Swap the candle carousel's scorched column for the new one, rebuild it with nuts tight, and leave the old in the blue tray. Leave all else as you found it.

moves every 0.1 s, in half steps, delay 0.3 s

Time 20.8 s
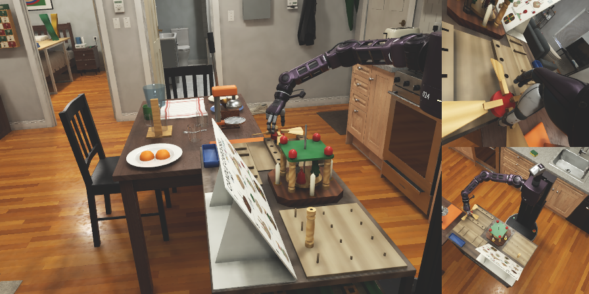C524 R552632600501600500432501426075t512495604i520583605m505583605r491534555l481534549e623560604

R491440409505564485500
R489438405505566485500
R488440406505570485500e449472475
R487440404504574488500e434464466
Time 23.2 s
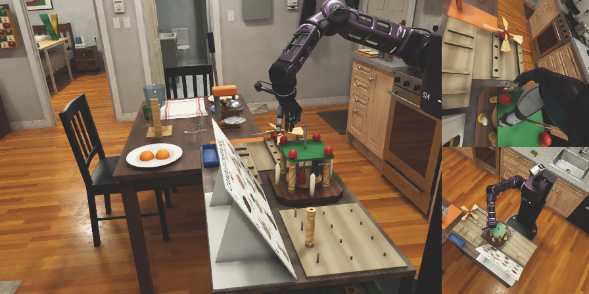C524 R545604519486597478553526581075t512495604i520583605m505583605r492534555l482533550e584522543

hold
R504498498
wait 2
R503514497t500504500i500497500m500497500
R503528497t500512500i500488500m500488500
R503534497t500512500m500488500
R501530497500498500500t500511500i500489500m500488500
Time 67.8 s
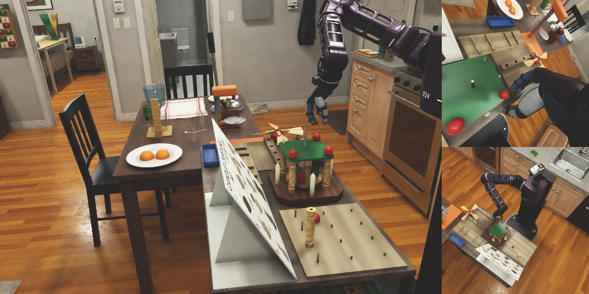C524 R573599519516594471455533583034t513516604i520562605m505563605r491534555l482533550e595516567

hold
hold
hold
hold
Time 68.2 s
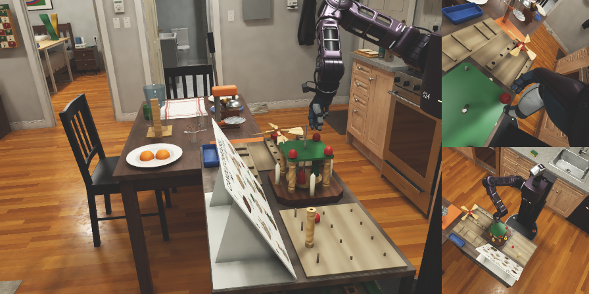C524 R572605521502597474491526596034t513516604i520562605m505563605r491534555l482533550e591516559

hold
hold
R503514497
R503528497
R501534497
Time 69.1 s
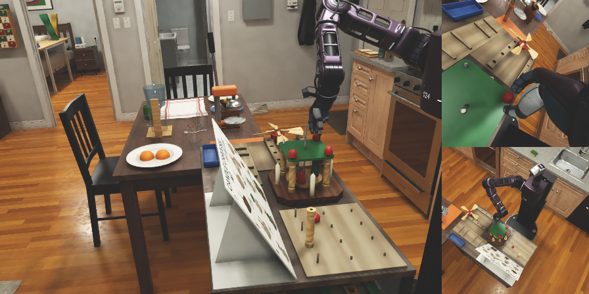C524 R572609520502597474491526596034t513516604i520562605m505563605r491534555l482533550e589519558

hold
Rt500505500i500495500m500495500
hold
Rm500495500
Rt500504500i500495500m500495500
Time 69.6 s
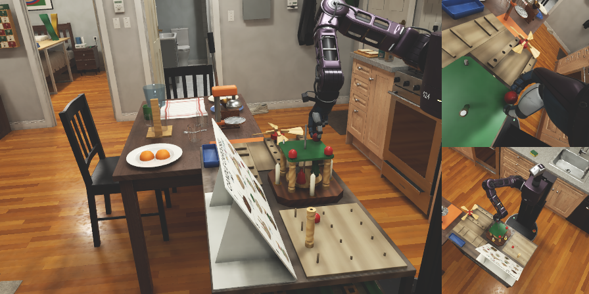C524 R572612520502597474491526596034t513516604i520562605m505563605r491534555l482533550e588521557

Ri500495500m500495500
Rt499503500i500495500m500497500
Rt499504500i500501500m500500499
Rt500506499i499496499m500496498
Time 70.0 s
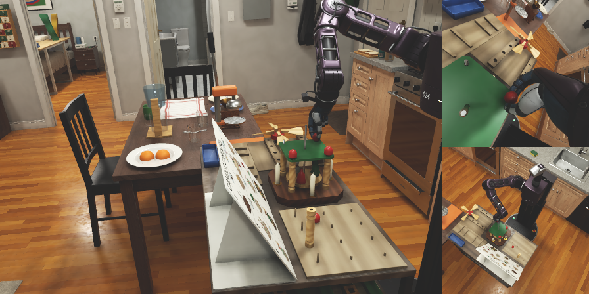C524 R572612520502597474491526596025t513520604i520558605m505558605r491534555l482533550e588521557

Rt501514496i499492498m500492497r500500498l500500498
Rt502519493i498488496m500488496l501500498
Rr500500497
Rt502519493i498488496m499487495l501501498
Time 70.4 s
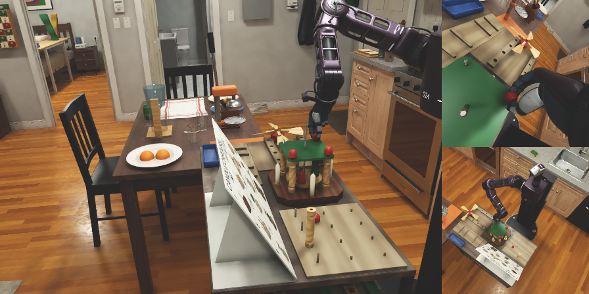C524 R572612520502597474491526596020t513523604i520556606m505556605r491534555l482533550e588520557

R503500497500490500500r500500498
R501500497500470500500r500500498l500500498
R501500497500450500500t501519494r500500498l500500498
R500500496500436500500e507492512
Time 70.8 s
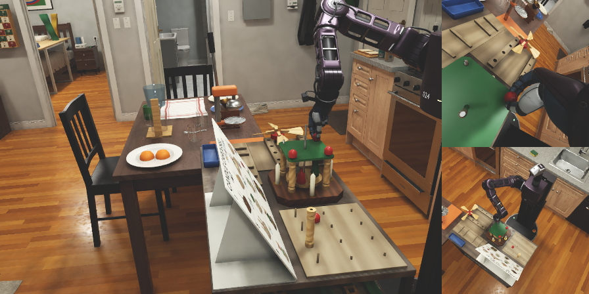C524 R572612521502597475491526596018t513524604i520554605m505555605r491534552l483533547e588520557

R500500496500426500500m501489496r500500498l500500498
R500500494500420500500e511510537
R500500494500418500500e512522545
R500500494500424500500t499519494m500488495r500501498l500501499e513530553
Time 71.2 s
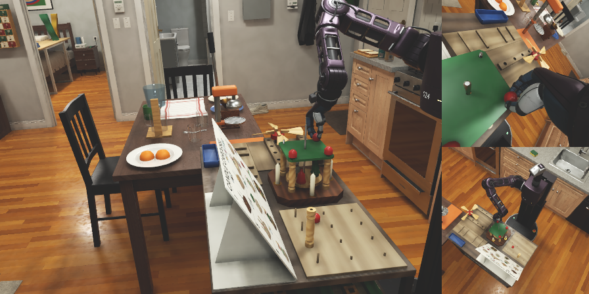C524 R572612521510597476463526589018t514524604i519554605m504554605r492534550l482534545e589520559

R501500493500442500500
R502500495500470500500
hold
hold
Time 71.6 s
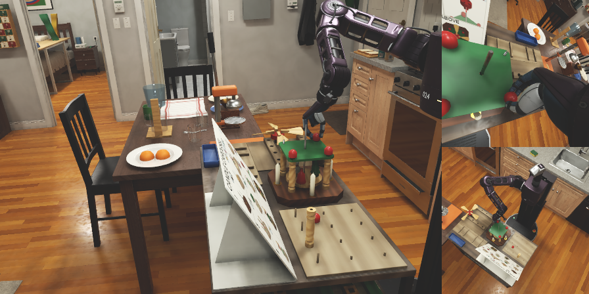C524 R572611521522597486419526552018t513524604i520554605m505555606r492534548l482534544e591522567

R503500497500478500500t502517494i499491497m500489495r500501499l500501499e505520524
R502500495500452500500t502514495i499493498m500491496e512540551
R504500494499418498500t503512497i499494499m500492497e523560568
R503500492499392498500t503510497i499495499r500501500e532564573
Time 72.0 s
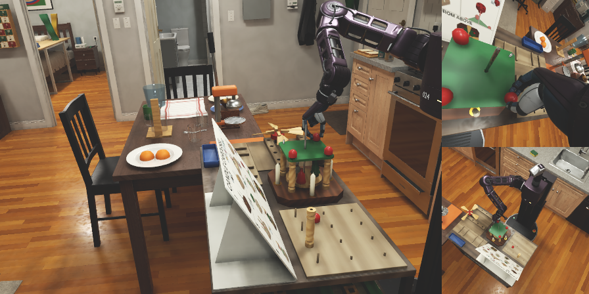C524 R572611520523597488414526545018t511524604i520553605m505555606r492535547l482534543e592524569

R503500492500380500500t502509498m500493498e535556566
R504502494500376500500t501508498
R506502493500378500500t501508498i500496499
R507502495500380500500t501508498m500494498
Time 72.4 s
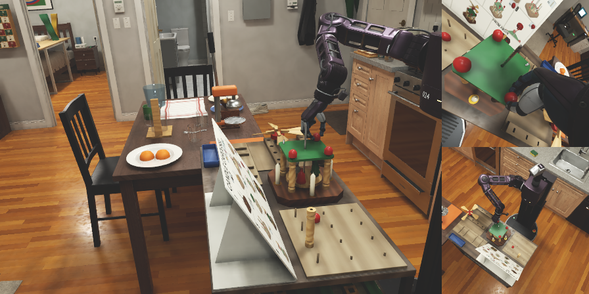C524 R572611520526596504404527487018t513524604i520554606m505555606r492536547l481535542e596533580

R507502495500382500500t501508498
R506502498500382500500t501508498i499497499l500500501e496524502
R506502498502380499500m500495498
R506502500501376497500t500508498r500500501
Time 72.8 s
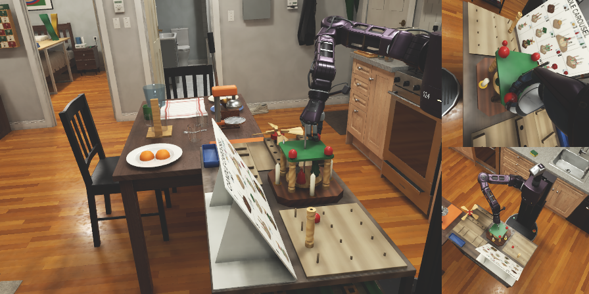C524 R572611520516597520438526426019t513523604i520553605m505555606r492536547l481535542e600537586

R506502500501376497500
R504502500501376497500l501499500e472512468
R504502500502376499500e468502459
R504502500502374499500e468490453
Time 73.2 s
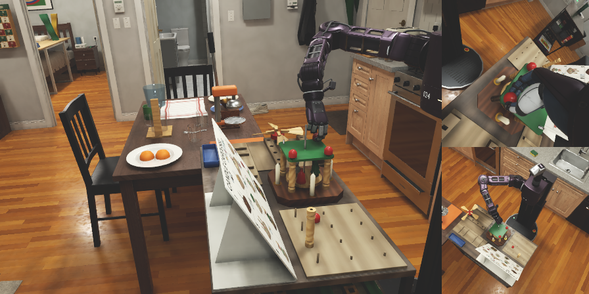C524 R572611520493597525524526407019t514522604i520554605m505554605r492536547l481535543e598541585

R503502503502374499500e468468444
R502502504504376498500t497508498m500497499e473450438
R500500504504376498500e476446436
R500500504504374498500e483446438
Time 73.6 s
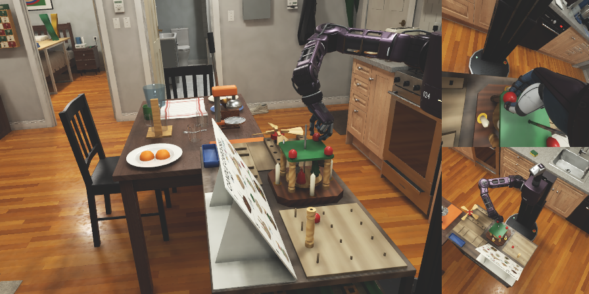C524 R573611520476597510587526458019t515522604i520554605m505553605r492536548l482534543e592542577

R497502503502376499500e490454448
R497502503503376501500
R496500502503392501500e497480477
R496502500503412501500
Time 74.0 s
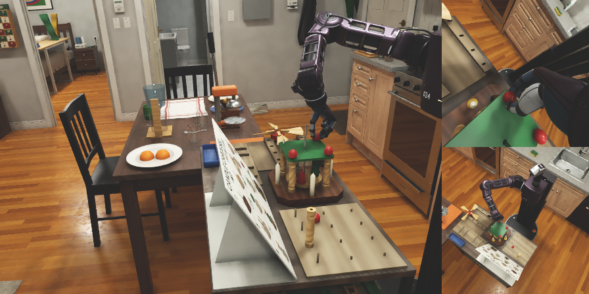C524 R573611520477597488588526539019t513523604i520555605m506554605r492536548l482534543e587532566

R497502497503446501500
R498502496503476501500t501507499
hold
hold
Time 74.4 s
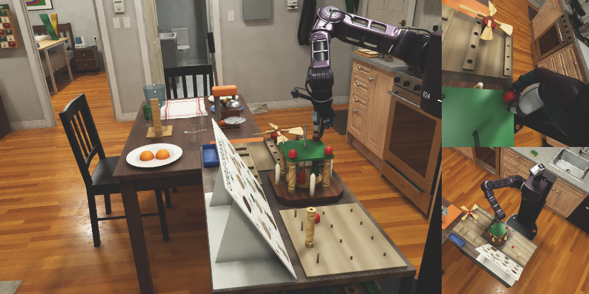C524 R573611520489596476542527587019t512523604i520555606m505554605r492536548l482534543e587527561

R498502496500516500500t500504499i500497499m500498499e500494496
R500502496500536500500t500501500i500499500m500499500
R500502496500572500500t500498500i500502500m500502500
R502502495500602500500t501496500i499504500m500504500e500510511
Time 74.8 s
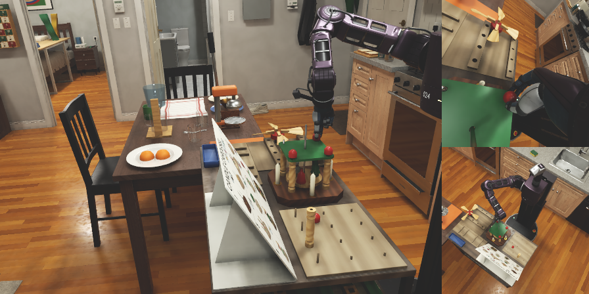C524 R573611520490597476537526589019t513523604i520555606m506554605r492536548l482534543e587527560

R502500495500616500500t501493500i499507500m500507500r500499501l500500501
R504500494502618499500t501494500i499506499m500507499r500498503l500500502e506506521
R504500494500618500500t500496500m500504499r500499502l500499502
R502498495501618502500t500499500i500501500m500501500r500498503l500499505e514522546
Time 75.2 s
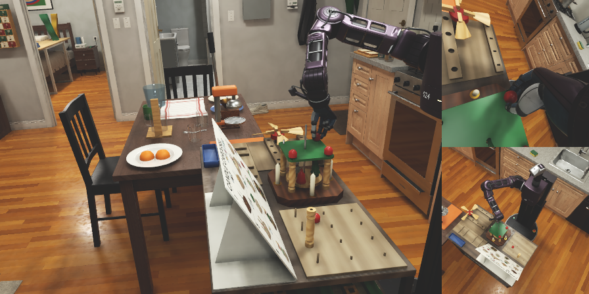C524 R572612520479596484578526556025t512521604i520559606m506558606r492536548l482534543e587527561

R502498495500618500500i501499500r500499505e520534561
R500500496498618501500e523542562
R500500496498618501500l501499502e529534560
R498498494498620501500
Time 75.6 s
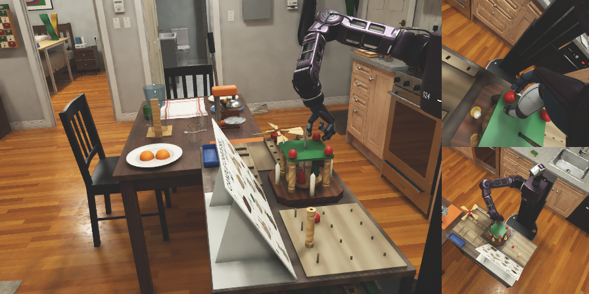C524 R572612520474596502596526490035t513516604i519564605m506563605r492534550l482534546e588530567

R498498494500618500500e532508547
R498498496500618500500e531514544
R499500498498618501500e529518540
R499500498498618501500e527508534
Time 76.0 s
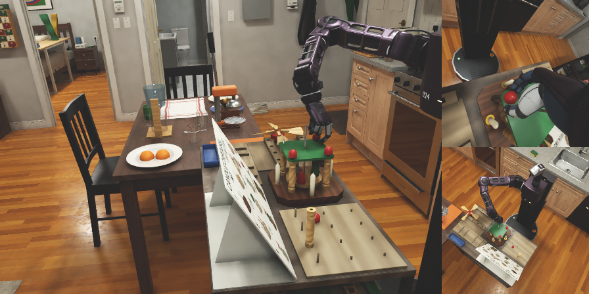C524 R572612520486597522549526417034t513516604i520562605m506563605r492533555l482532550e594536578

R499498498498618501500
R497498499498618501500
R497498499498620501500
R498500501498622501500
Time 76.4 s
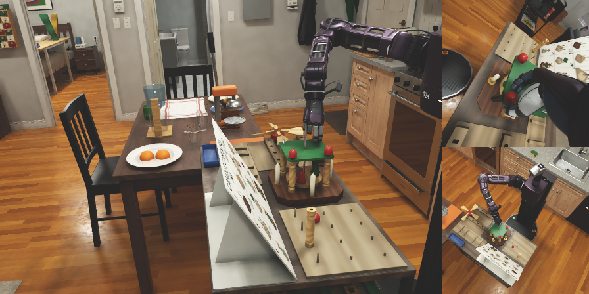C524 R572612520507597525473526407034t513516604i520562605m506563605r492533555l483532550e599538586

R498498501500620500500e482506483
R498500501500620500500e473494472
R500500500500620500500e468484459
R503500501500620500500e466462443
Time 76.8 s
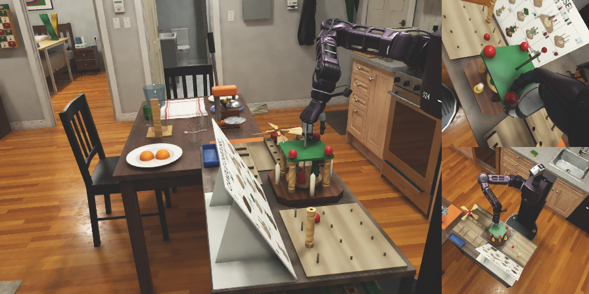C524 R572612520522597514418526449034t513516604i520562605m506563605r492533555l483532550e600539587

R503498503500618500500e467440425
R503498503500620500500e471436423
R505500502502620499500e475448424
R505500502502616499500e482462434
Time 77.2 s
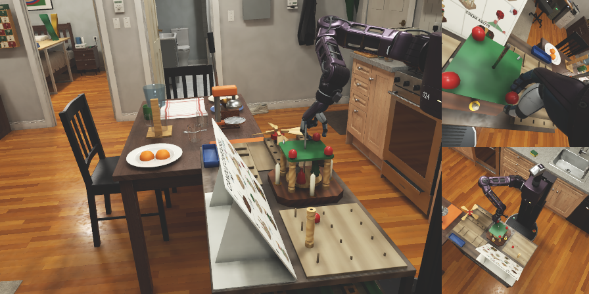C524 R572612520525596493407527526034t513516604i520562605m506563605r492533555l483532550e594536578

R504498500502600499500e488466444
R504498500500580500500
R504498498500548500500
Re499496492
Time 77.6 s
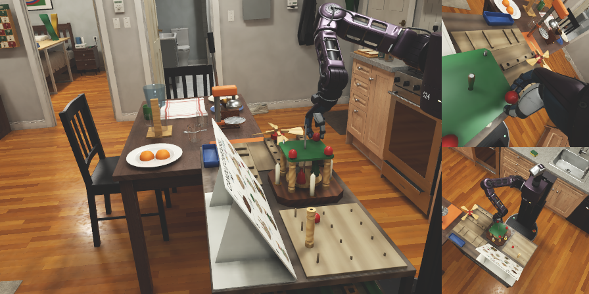C524 R572612520510596476464526590034t513516604i520562605m506563605r492533555l483532550e589525564

hold
hold
hold
Rt500504500i500496500m500495500
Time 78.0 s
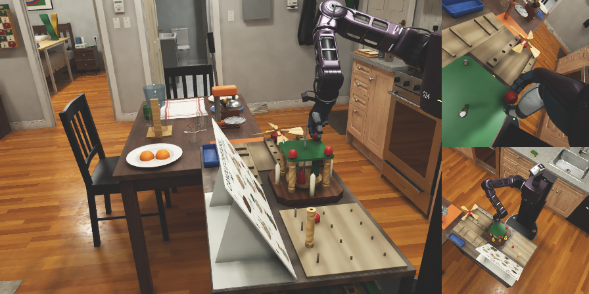C524 R572612520503596474492526596034t513516604i520562605m506563605r492533555l483532550e588523559

hold
Rt500504500i500496500m500495500
Rt500504500i500496500m500495500
Ri500496500m500495500
